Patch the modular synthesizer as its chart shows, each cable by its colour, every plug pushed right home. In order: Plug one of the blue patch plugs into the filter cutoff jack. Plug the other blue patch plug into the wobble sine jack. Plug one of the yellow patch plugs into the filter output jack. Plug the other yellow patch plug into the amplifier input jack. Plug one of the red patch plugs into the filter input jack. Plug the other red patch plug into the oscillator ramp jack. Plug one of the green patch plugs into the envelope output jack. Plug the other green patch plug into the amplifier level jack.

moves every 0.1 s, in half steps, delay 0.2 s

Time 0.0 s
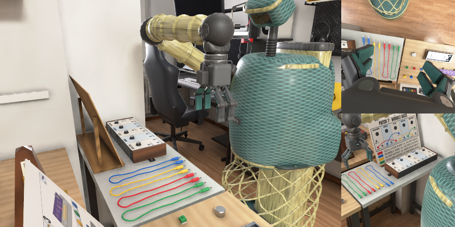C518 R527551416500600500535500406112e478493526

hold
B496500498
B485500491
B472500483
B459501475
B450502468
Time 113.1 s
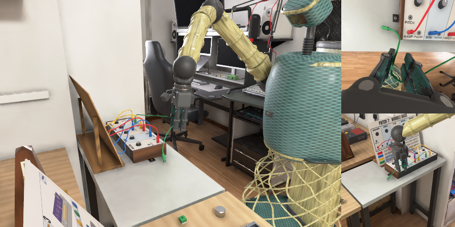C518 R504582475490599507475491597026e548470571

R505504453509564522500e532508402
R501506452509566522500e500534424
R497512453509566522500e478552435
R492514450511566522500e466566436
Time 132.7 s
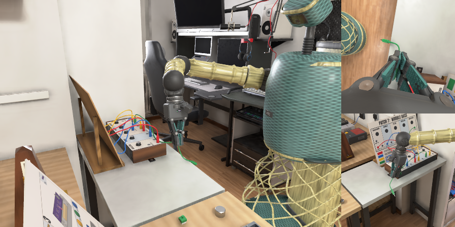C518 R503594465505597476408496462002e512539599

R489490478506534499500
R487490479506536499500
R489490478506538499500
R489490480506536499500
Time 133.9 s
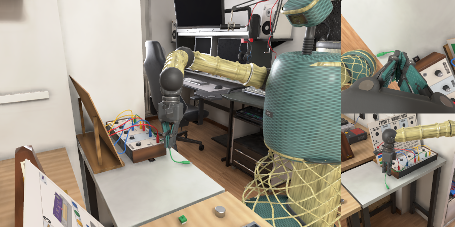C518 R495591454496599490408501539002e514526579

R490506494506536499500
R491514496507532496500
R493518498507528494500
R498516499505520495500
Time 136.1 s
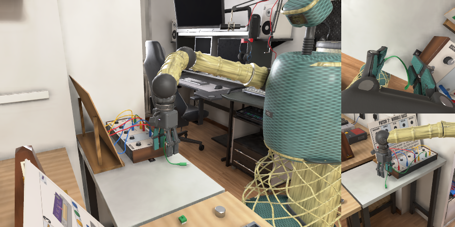C518 R491595452500600500434500575064e516526569

R486464493
R491460496
R493460496
R495468497
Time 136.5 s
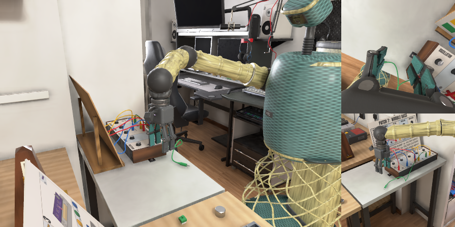C518 R487589450500600500434500575064e517524566

R498478499
R498490499
hold
hold
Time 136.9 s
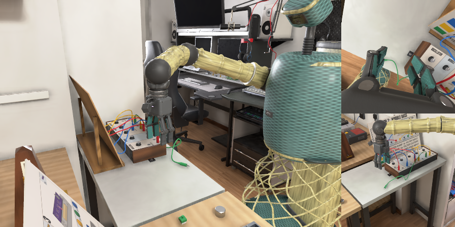C518 R486583449500600500434500575064e518521565

R502500500
hold
hold
R502502501500506500462
R506504501500512500500
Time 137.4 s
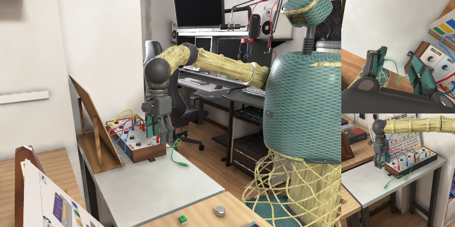C518 R486582449500600500434500575064e518521565

R510508500500522500500
R515512501500530500500
R516512500500534500500
R518512500500536500500
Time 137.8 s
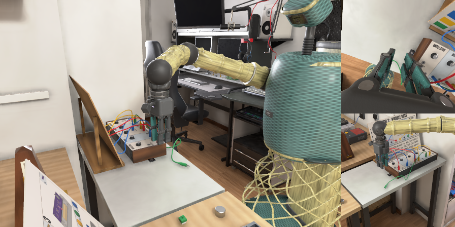C518 R488583449500600500444500583026e518520565

R518514500500538500500
R519514502500538500500
R519514502500536500500
R516514500500536500500
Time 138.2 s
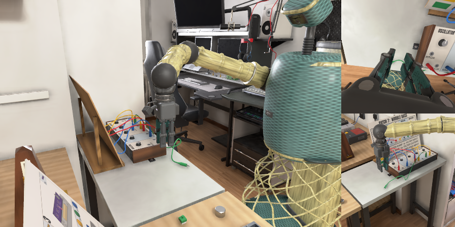C518 R491586449500600500469500595026e518519566

R516514500500536500500
R518514500500536500500
R519512502500536500500
R519514502500536498500e500498502
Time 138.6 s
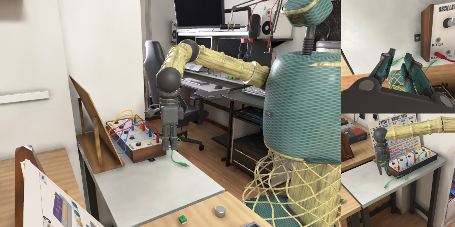C518 R495589449500600500492500600026e519517566

R518514500500536498500e500500502
R516514500500536500500e502494500
R516514500500536500500
R516516500500534500500
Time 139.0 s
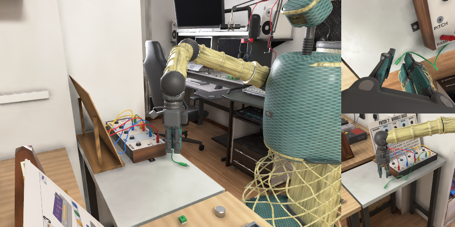C518 R499593450501600500520500598026e519516567

R513526501500526500500
R508532500500516500500
R504530499500508500500
R502522500
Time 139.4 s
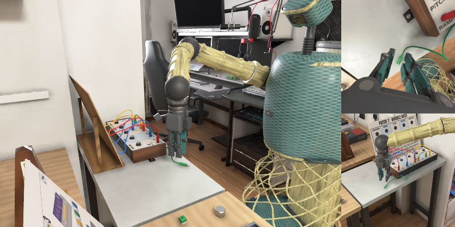C518 R502598450500600500545500589026e520514566

R502512500
hold
hold
hold
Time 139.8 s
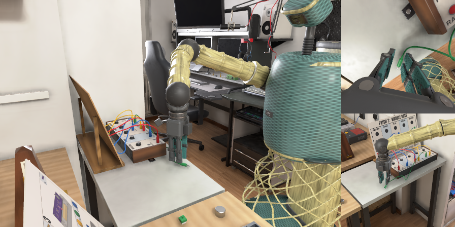C518 R503602450500600500547500588026e519516566

hold
R503510505500502500494
R507520511500506500500
R507528513500506500500
R507528511500504500500
R503524505
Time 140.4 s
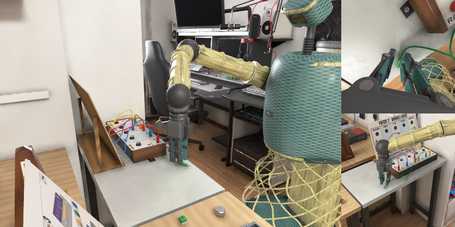C518 R503604451500600500549500587020e519516566

R500516502
hold
R502504500500500500490
R502504500500500500480
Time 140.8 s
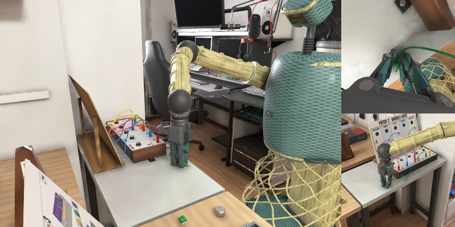C518 R504609452500600500550500587020e518518567

hold
hold
hold
hold
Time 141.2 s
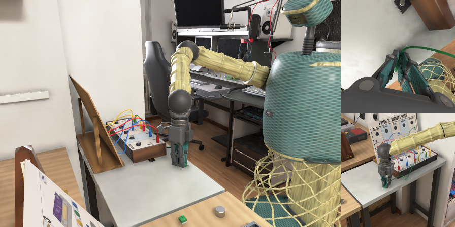C518 R504609452500600500550500586010e518518567

R500490500
R499476502500500502500
R496456517502496508500
R494444536501492514500
R491444558499488521500
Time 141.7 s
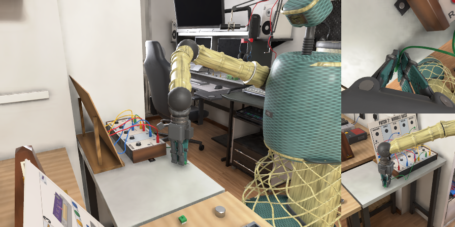C518 R504606453499600500550501587010e519517568

R487452575499484529500e520442575
R485454582499484531500
R485454582501484531500
R480460581502484533500
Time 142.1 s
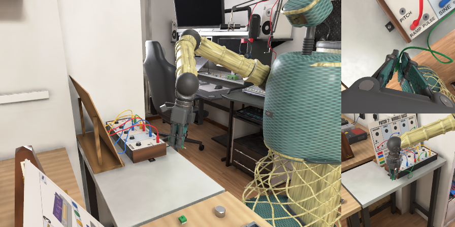C518 R501594466480598498540510591010e522504580

R476468580502482533500
R470480579502482533500
R463488579499484531500
R460494575499484531500e517494580
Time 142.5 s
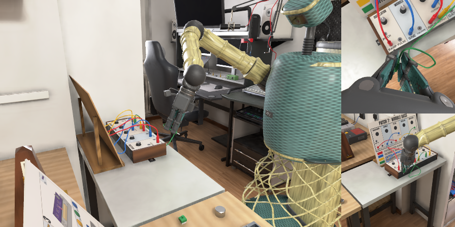C518 R496586484457590494524518595010e529493598

R460496575500484533500e517502580
R460498575500484533500
R458496576499484531500
R457494576501484531500
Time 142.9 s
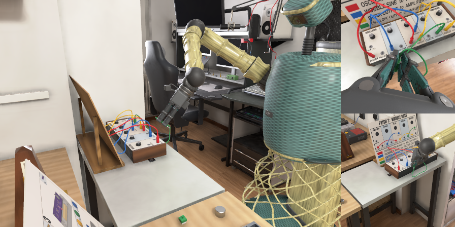C518 R488585501438577486507523597010e533491616

R458496576502484533500
R458496574500484533500
R456496572499484531500
R454496573499484531500
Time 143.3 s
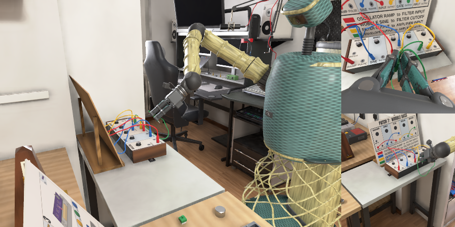C518 R479584516425563479491522597010e538495635

R454496573500484533500
R454496573498484533500
R454496573498482533500
R451496571500482533500
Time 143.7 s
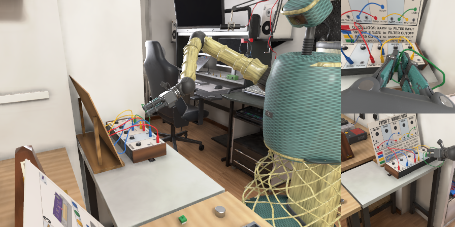C518 R468583533415541467472518594010e542506655

R450496567499484531500
R448498548499484529500
R444500526498486527500
R439506494500488525500
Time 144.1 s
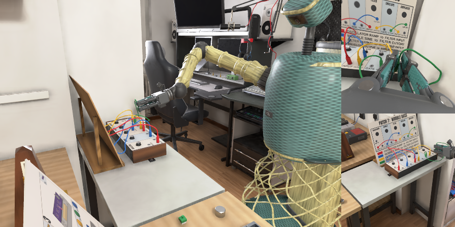C518 R457582548413521456457510590010e550523674

R437510470499488523500
R442512463498490519500
R451516467497492515500e462536468
R468516479e474524477
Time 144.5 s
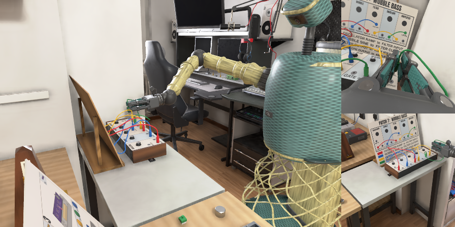C518 R444584546415505448448502585010e547535676

R484512485499498504500e484516485
R496506493500500502500e492508492
hold
hold
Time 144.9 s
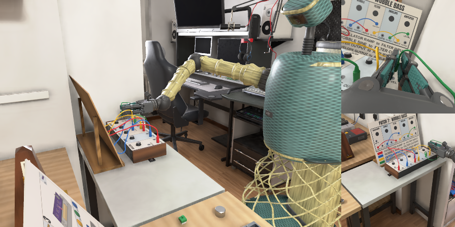C518 R438587542416500445445500584010e541541671

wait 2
R500504500
R498508500501500498500
R498510499
R500510498501500498500
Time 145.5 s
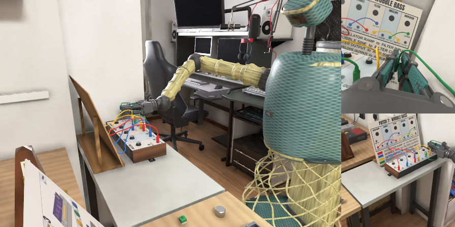C518 R438587542416500446446500584010e541542671

R502510500
R500508500
R500508498
R500508498
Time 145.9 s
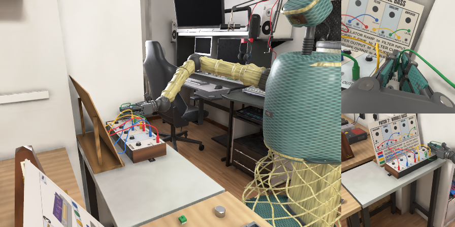C518 R438590542416502446446500584010e540542670

hold
hold
hold
R500508498
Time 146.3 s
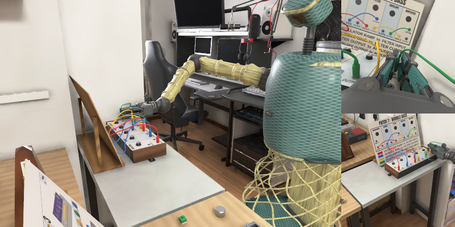C518 R438591542416502446446500584010e540543670

R500512498
R500518498
R500520498
R500520498
R500522498
